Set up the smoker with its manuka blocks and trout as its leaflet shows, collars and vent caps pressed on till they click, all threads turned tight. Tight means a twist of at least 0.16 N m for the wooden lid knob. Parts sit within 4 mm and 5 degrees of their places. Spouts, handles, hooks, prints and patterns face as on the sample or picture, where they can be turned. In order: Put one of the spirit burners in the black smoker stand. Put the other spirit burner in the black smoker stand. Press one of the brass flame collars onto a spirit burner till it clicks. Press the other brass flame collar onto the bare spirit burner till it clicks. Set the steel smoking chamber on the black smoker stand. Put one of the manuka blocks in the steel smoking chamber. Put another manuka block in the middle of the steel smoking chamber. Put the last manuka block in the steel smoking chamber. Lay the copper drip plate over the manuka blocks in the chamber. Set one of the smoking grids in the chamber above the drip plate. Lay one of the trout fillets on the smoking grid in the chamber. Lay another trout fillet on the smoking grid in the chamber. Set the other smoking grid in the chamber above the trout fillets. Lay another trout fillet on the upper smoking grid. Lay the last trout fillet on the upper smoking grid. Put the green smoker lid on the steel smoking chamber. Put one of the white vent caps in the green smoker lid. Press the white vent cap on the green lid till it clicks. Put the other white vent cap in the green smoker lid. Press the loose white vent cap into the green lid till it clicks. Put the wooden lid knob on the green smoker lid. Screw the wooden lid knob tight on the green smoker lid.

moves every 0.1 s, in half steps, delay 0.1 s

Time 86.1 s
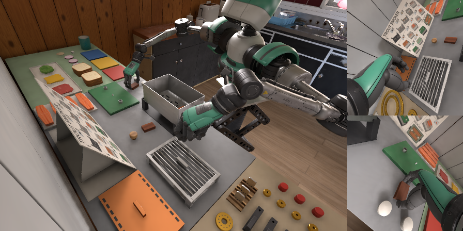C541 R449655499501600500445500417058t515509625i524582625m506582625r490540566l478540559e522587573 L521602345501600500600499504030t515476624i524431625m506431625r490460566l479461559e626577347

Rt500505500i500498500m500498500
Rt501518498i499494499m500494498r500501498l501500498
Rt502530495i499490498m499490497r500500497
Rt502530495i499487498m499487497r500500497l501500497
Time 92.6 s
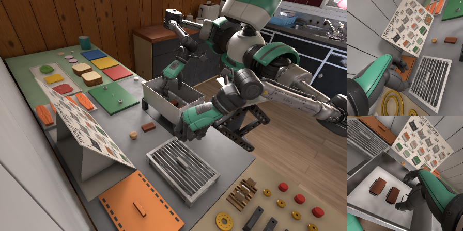C541 R507616434501600499431500428075t515502624i524591625m507592625r490541565l479539559e505567536 L521602345500600500600500504030t515476624i524431625m506431625r490460566l479461559e626577347

R462442462500440500500l500500501
R454470455500428500500
R450488453498424501500
R452498452498424501500
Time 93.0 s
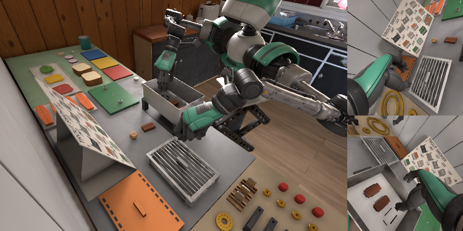C541 R497607424501600500479500402075t515502624i524591625m507592625r490541566l479539560e504569533 L521602345501600499600499504030t515476624i524431625m506431625r490460566l479461559e626577347

R453504453498424501500
R453510453498424501500e495532420
R453518453499426503500e503526404
R456540456499430503500e512530396
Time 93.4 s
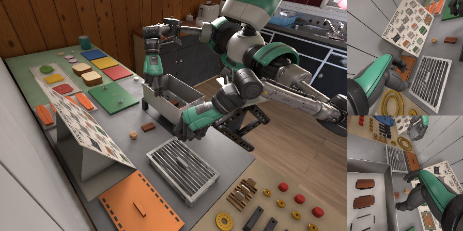C541 R489609415501600500525500403075t515502624i524591625m507592625r490541566l479539560e503576516 L521602345501600499600499504030t515476624i524431625m506431625r490460566l479461559e626578347

R462568462498440501500e519534401
R472592475498458501500
R485604490499480503500
R493608500
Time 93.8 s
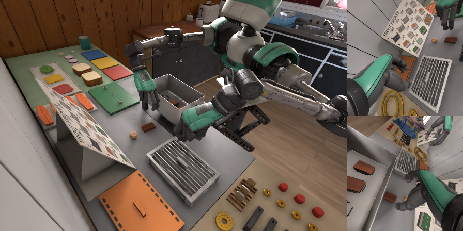C541 R483627409501600500554500416075t515502624i524591625m507592625r490541566l479539560e507585500 L521603344501600500600499504030t515476624i524431625m506431625r490460566l479461559e626578347

R498608504498500501500
R499596503
R500574500
R499544498
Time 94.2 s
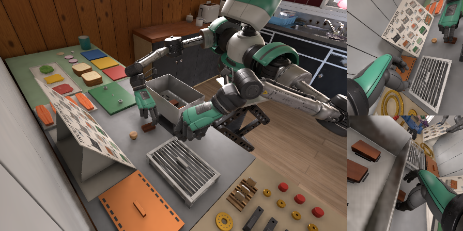C541 R483647410501600500555499416075t515502624i524591625m507592625r490541566l479539560e508595500 L521602345501600500600499504030t515476624i524431625m506431625r490460566l479461559e626578347

R500518500
Re498494501
hold
hold
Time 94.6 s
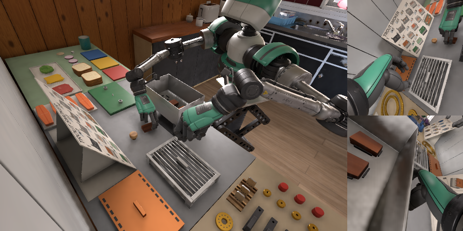C541 R483650410500600500554499416075t515502624i524591625m507592625r490541566l479539560e508595500 L521602345500600500600500504030t515476624i524431625m506431625r490460566l479461559e626577347

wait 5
R500498500
hold
hold
R502510499t500506500i500493500m500494500
R502520499503500501500t500511500i500488500m500489500
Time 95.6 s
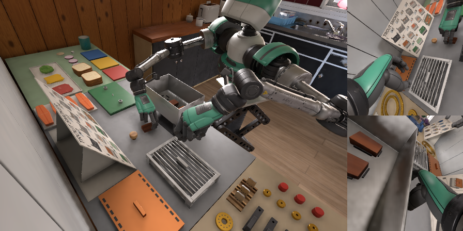C541 R483650410500600499554499416072t515503624i524590625m507590625r490541566l479539560e509595499 L521602345501600500600500504030t515476624i524431625m506431625r490460566l479461559e626577347

R502528499t500504500i500499500m500496500
R500528500t500515499i499493500m499493499r500500499l500500499
R500520500t500501500i500497500m500498500r500500501l501500500
Rt500503500i500495500m500496500
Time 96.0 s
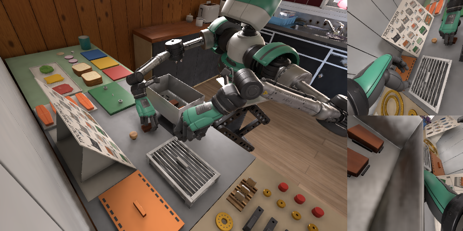C541 R483655410500600501554501416052t515515624i523582625m506582625r490541565l478539559e510598498 L521602345501600500600499504030t515476624i524431625m506431625r490460566l479461559e626577347

Rt501519497i499490499m500489499r500500499l500500499
Rt500501500i500499500m500498500r500499500l500500501
Rt500498500i500499500m500500501l500500501
Rt499495501i501496500m500497501r500500501l500500501
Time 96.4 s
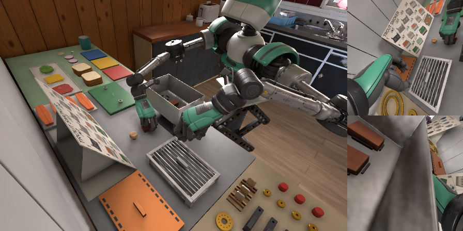C541 R483655409500600501554501416039t516522624i523576625m506576625r490540566l479539560e510598498 L521602345501600500600500504030t515476624i524431625m506431625r490460566l479461559e626577347

Rt500498500i500496500m500496500
Ri500496500m500495500
Rt500499500i500496500m500495500
Ri500496500m500495500
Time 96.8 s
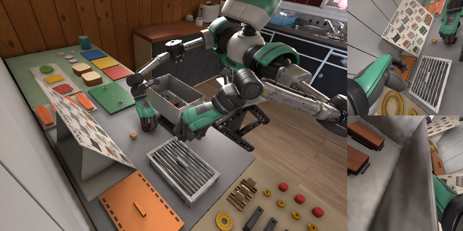C541 R483655409500600501554501416039t515517624i524571625m506572625r490540566l479539560e510598498 L521602345501600500600500504030t515476624i524431625m506431625r490460566l479461559e626577347

Ri500496500m500495500
Ri500496500m500495500
Ri500496500m500495500
Ri500496500m500499500
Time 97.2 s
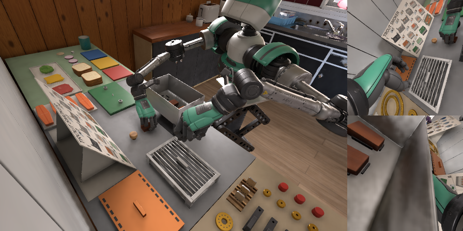C541 R483655409500600501554501416035t515517624i524567625m506566626r490540566l479539560e510598498 L521602345501600500600499504030t515476624i524431625m506431625r490460566l479461559e626577347

Ri500496500
Rt500502500i500501500m500499500
Rt501513498i499496499m500494498r500500499l500500498
Rt502524495i498491497m499489496r500500497l501500497
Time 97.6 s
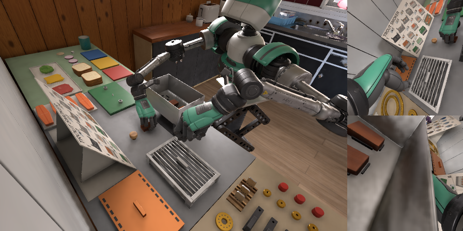C541 R483655410500600501554501416034t515516624i524565625m506565626r490540566l478539560e510598498 L521602345501600500600499504030t515476624i524431625m506431625r490460566l479461559e626577347

R500494500t502531492i498486495m499486494
R501474502t502529492r500500497l501501497
R501446502t502529492i498485495m500484493r500500497
R498416501r500500497l501500498
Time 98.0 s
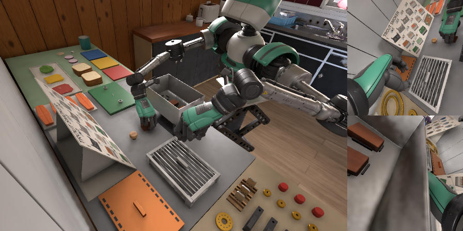C541 R483650410500600501554501416030t515519624i523564625m506564625r490540562l479540556e509596499 L521602345501600500600499504030t515476624i524431625m506431625r490460566l479461559e626577347

R500396500m499485494r500500497l500500498e488450507
R502386499e490444503
R501386502r500500497l500500498e494444501
R502388503e496448498
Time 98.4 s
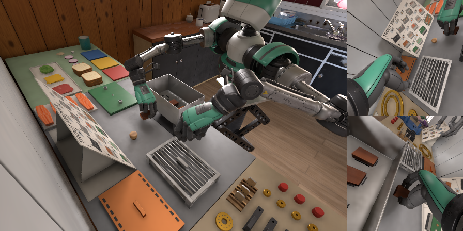C541 R483631409500600500554500416030t515519624i523564625m506564625r490540560l479540554e507585500 L521602345501600500600500504030t515476624i524431625m506431625r490460566l479461559e626577347

R505392513500498500500r500501498l500501498e495450507
R516408539500496500500e488462539
R525430568500492500500
R534462591499490498500r499501499l500501499
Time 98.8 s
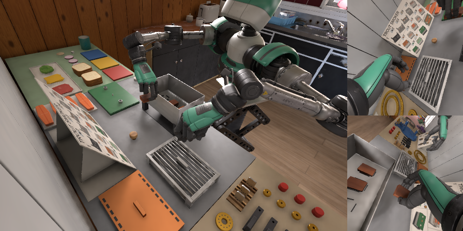C541 R485610415500600501556501417030t515519624i523564625m506564625r491541557l479541552e504577508 L521602344500600500600500504030t515476624i524431625m506431625r490460566l479461559e626577347

R538492603501488497500
R540510606502488499500e495518611
R541520603502488499500t501530492r500502499e503518606
R538544594501490497500e509528596
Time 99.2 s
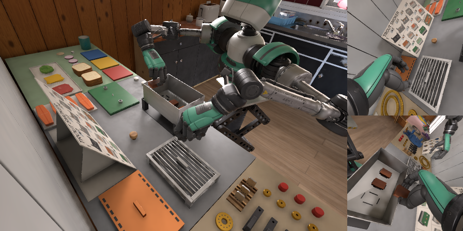C541 R493608436499600500563501422030t515519624i523564625m506564625r490542556l478541551e503580531 L521603345501600500600499504030t515476624i524431625m506431625r490460566l479461559e626577347

R530566577501492497500
R520592551501494497500
R509600525
R504588507
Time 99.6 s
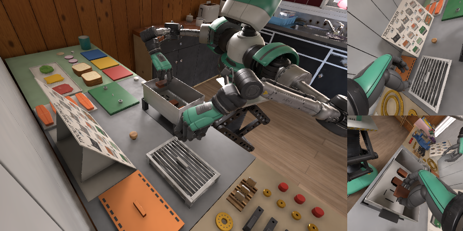C541 R498625450500600500567500425030t514519624i523564625m506564625r490543556l478542551e506589543 L521602345500600500600500504030t515476624i524431625m506431625r490460566l479461559e626578347

R501562502
R500532500e503506501
hold
hold
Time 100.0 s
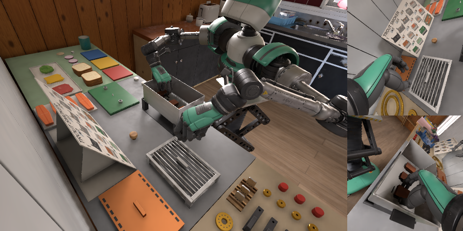C541 R498634450500600500567500425030t514519624i523564625m506564625r490543556l478542551e507592544 L521602345500600500600500504030t515476624i524431625m506431625r490460566l479461559e626577347

hold
R500500500
hold
hold
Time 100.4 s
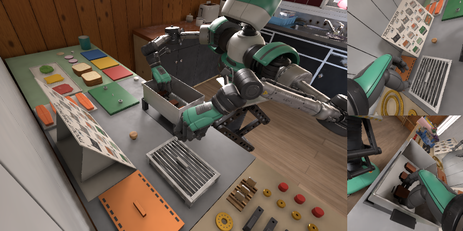C541 R498634450500600500567500425030t514519624i523564625m506564625r490543556l478542551e507592544 L521602345501600500600499504030t515476624i524431625m506431625r490460566l479461559e626577347

hold
R503504498
R506508494503500501500
R506510494
R501510497
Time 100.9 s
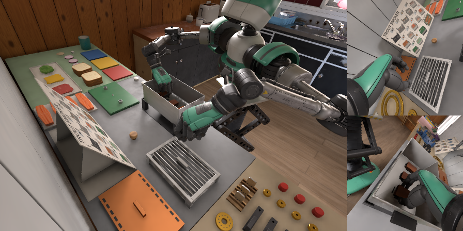C541 R499635449500600501567501425030t514519624i523564625m506564625r490543556l478542551e506592543 L521602345501600500600499504030t515476624i524431625m506431625r490460566l479461559e626577347

R500516500
R501518502
R501512502
hold
